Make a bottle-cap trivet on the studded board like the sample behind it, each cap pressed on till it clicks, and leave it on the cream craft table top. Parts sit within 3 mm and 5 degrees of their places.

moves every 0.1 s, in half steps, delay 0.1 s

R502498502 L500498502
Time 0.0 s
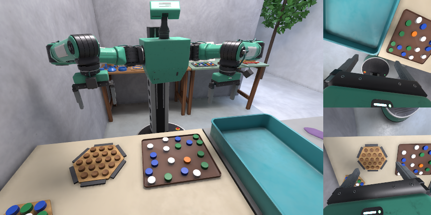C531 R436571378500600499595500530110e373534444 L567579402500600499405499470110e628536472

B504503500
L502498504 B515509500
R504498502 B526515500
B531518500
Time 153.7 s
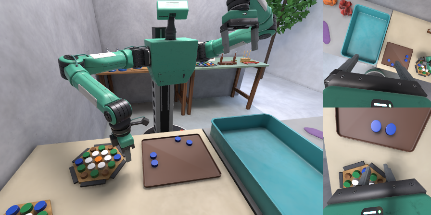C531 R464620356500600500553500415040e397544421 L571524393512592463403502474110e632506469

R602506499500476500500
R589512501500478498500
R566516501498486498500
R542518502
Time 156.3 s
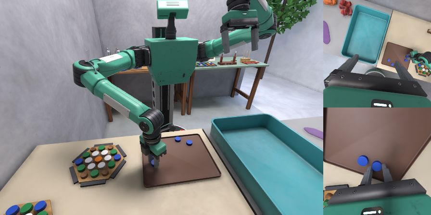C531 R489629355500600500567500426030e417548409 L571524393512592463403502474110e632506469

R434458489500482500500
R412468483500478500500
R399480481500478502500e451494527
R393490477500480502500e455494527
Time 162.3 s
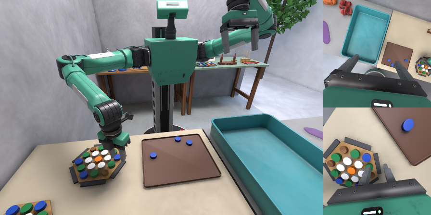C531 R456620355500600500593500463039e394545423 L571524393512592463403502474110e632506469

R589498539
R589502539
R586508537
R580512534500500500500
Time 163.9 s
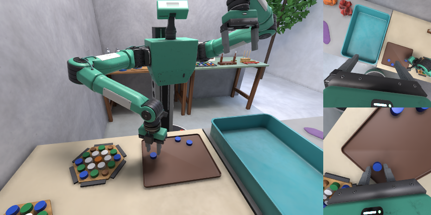C531 R489627368500600500593500463039e411546412 L571524393512592463403502474110e632506469

R500514504
R500508504
hold
hold
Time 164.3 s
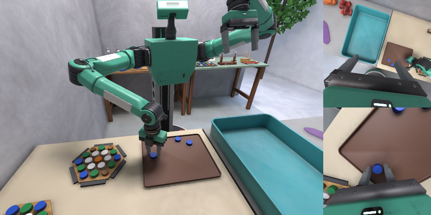C531 R489630368500600500593500463039e411547412 L571524393512592463403502474110e632506469

R500498502500500500462
hold
hold
hold
R500488502
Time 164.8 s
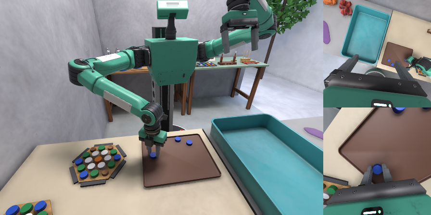C531 R489630368500600500593500463030e411547412 L571524393512592463403502474110e632506469

R496472502
R481458506
R453454513
R427460518
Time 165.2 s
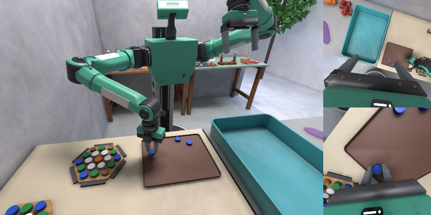C531 R486624369500600500593500463030e409545413 L571524393512592463403502474110e632506469

R412476523
R406488524
R406494524
R406496524e437502555
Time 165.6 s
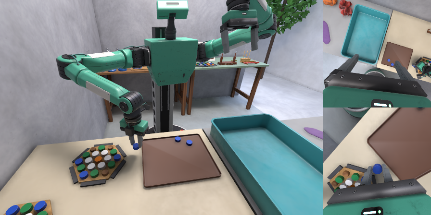C531 R467620373501600500593499463030e394544423 L571524393512592463403502474110e632506469

R406498524e440498559
R408500524
R412504521
R424506518
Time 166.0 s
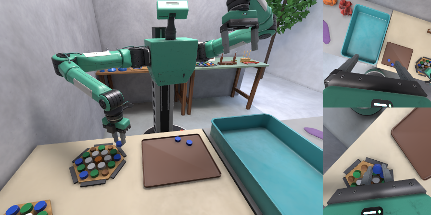C531 R447620378500600500593500463030e380545436 L571524393512592463403502474110e632506469

R443512516
R467512510
R487510505
R496506502
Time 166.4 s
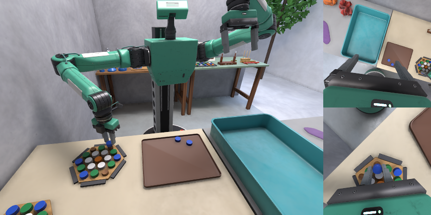C531 R437623381500600500593500463030e373547445 L571524393512592463403502474110e632506469

hold
hold
R500498504
hold
R502502502
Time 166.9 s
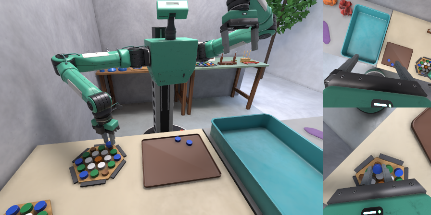C531 R436624381500600500593500463030e373547446 L571524393512592463403502474110e632506469

R504508502
R502514504
R502518504
R500518502
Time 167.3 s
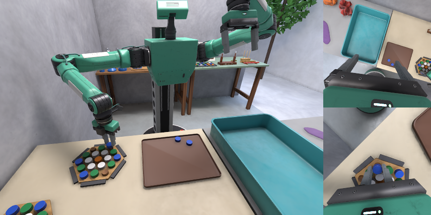C531 R437626381500600500593500463030e373548445 L571524393512592463403502474110e632506469

R500516502
R500512502
R502510502
hold
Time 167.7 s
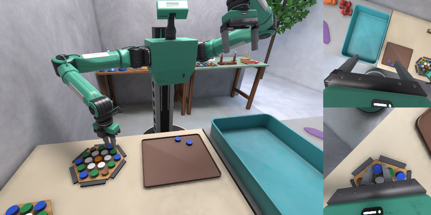C531 R436629381500600500593500463030e374548445 L571524393512592463403502474110e632506469

hold
R500510504
hold
hold
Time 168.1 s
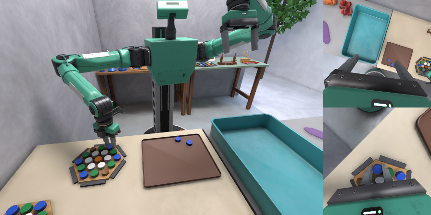C531 R436629381500600499593500463030e374548445 L571524393512592463403502474110e632506468

R500500504
R500492504
R502490504
R502490502
hold
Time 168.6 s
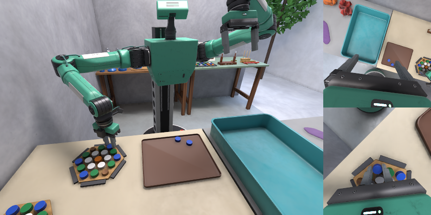C531 R436628381500600500593500463030e373548445 L571524392512592463403502474110e632506469

hold
hold
R500500502
R500502502500500500510
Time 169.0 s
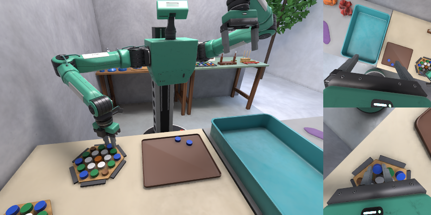C531 R437628381500600500593500463030e374548445 L571524393512592463403502474110e632506469

R502502502500500500505
hold
hold
R500496504
R504482504
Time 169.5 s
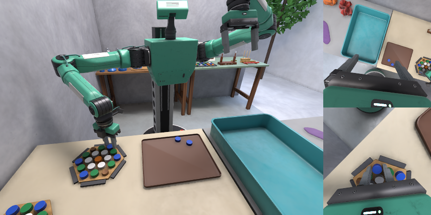C531 R437629381500600500593500463035e374548445 L571524393512592463403502474110e632506469

R515466504500504500504
R543462509500516500500
R570466513500528500500e528484463
R586476515500532502500e537480452
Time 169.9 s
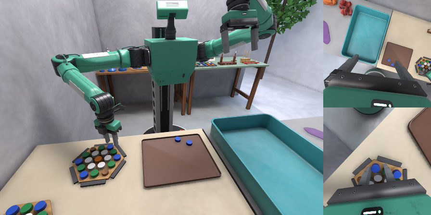C531 R440624382500600500591500458039e374548444 L571524393512592463403502474110e632506469

R588484517500534502500
R592490518500536500500
R590492517500536500500
R592496518500536500500
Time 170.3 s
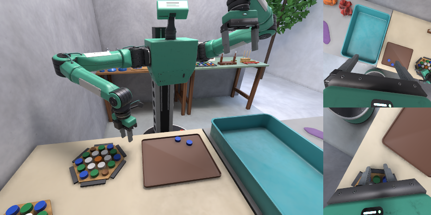C531 R459620384500600500578500437039e383545433 L571524393512592463403502474110e632506469

R592498518500534500500
R592498518500536500500e565492447
R592498516500536500500e569492448
R592498516498536500500e575494450
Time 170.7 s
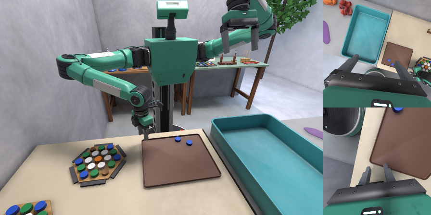C531 R478620387500600500559501419039e395544422 L571524393512592463403502474110e632506469

R592500516498534500500e574502454
R590500517500534500500e576500458
R590504517500536500500e582502459
R590506517500536498500e579504465
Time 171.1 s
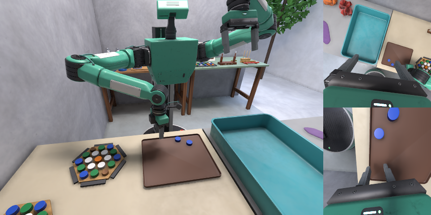C531 R497620390499600500536500407039e411543412 L571524393512592463404502474110e632506469

R584510517500532498500
R564518513500520500500
R543518507498508500500
R519518506
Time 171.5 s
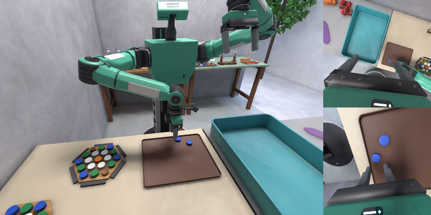C531 R515623393500600500515501401039e426544406 L571524393512592463403502474110e631507469

R506512503
hold
R500500502
hold
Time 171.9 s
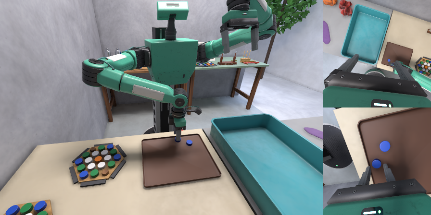C531 R517626393500600500515500401039e429546405 L571524393512592463403502474110e631507469

hold
hold
hold
R498500502
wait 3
R500506502
